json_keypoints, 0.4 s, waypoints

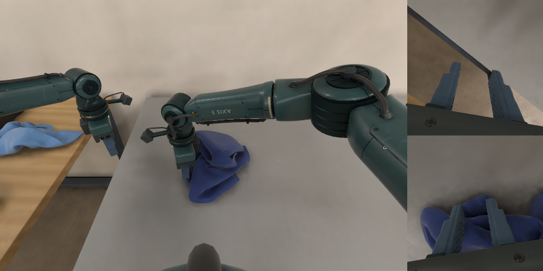R 478 57 222, 0 0 -100, 97 25 0, 28. L 536 279 257, 1 -1 -100, -89 -46 0, 36. Base. Head 0 41. Camera 114 0 674, 75 0 -66, 0 -100 0
{"right": {"points": [477.5, 56.6, 341.6, 454.4, 50.9, 221.5, 500.9, 62.8, 221.7]}, "left": {"points": [534.5, 280.8, 377.1, 510.9, 266.3, 257.0, 560.2, 292.0, 257.1]}, "base": [0.0, 0.0, 0.000], "head": [0.002, 0.720]}

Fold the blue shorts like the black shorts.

{"right": {"points": [482.9, 55.4, 333.9, 460.1, 50.0, 213.8, 506.6, 62.0, 214.0]}, "left": {"points": [534.2, 280.8, 377.4, 510.7, 266.3, 257.3, 560.0, 292.0, 257.4]}, "base": [0.0, -0.1, 0.000]}
